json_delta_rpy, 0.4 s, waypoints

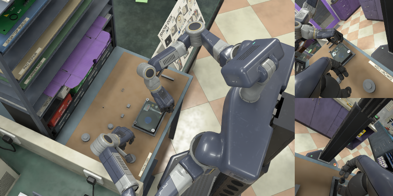R 334 -70 931, 0 0 -100, -96 27 -1, 22, tips 15 28 124, 24 66 126, 6 66 125, -10 40 66, -22 39 59. L 404 202 984, 0 0 -100, 18 98 0, 24, tips 15 -27 124, 24 -66 125, 7 -66 125, -10 -40 66, -21 -39 60. Base. Camera 129 654 2359, 18 -45 -88, -91 -42 3

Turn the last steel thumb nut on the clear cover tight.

{"right": {"position": {"x": -0.3, "y": 1.1, "z": 0.0}, "rotation": {"roll": 0.1, "pitch": 0.3, "yaw": 31.6}, "grip": 0.07, "thumb": {"thumb_x": 0.1, "thumb_y": 8.3, "thumb_z": 0.0}, "index": {"index_x": 0.1, "index_y": -11.3, "index_z": 0.2}, "middle": {"middle_x": 0.0, "middle_y": -8.1, "middle_z": 0.9}, "ring": {"ring_x": 0.0, "ring_y": -0.1, "ring_z": -0.1}, "little": {"little_x": 0.2, "little_y": 0.1, "little_z": 0.0}}, "left": {"position": {"x": -0.2, "y": 0.3, "z": 0.3}, "thumb": {"thumb_x": 0.4, "thumb_y": 0.6, "thumb_z": 0.0}, "index": {"index_x": 0.0, "index_y": 0.1, "index_z": 0.0}, "middle": {"middle_x": -0.2, "middle_y": -0.5, "middle_z": 0.0}, "ring": {"ring_x": -0.1, "ring_y": -0.1, "ring_z": -0.8}, "little": {"little_x": 0.3, "little_y": 0.1, "little_z": 0.1}}, "base": {"forward": -0.1, "left": 0.2, "turn_left": 0.0}}
